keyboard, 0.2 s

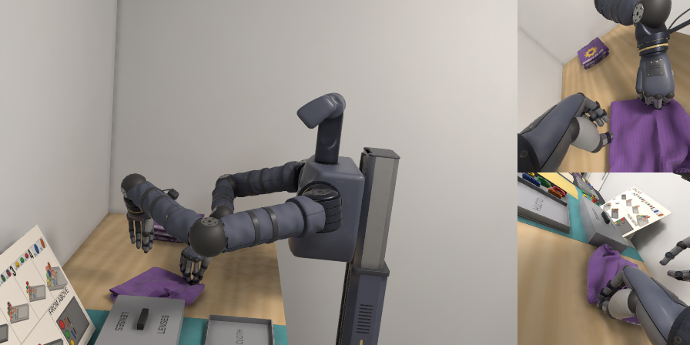R -123 715 1669, -7 99 -10, -56 -12 -82, 0, tips 12 39 125, 18 51 126, 4 51 126, -13 47 121, -27 49 109. L -270 603 1639, 9 99 -7, 5 -7 -100, 16, tips 15 -31 125, 21 -62 125, 4 -62 125, -12 -63 122, -27 -65 109. Base. Camera 1536, 2 21 98, 100 -9 0

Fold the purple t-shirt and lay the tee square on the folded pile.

R> f1
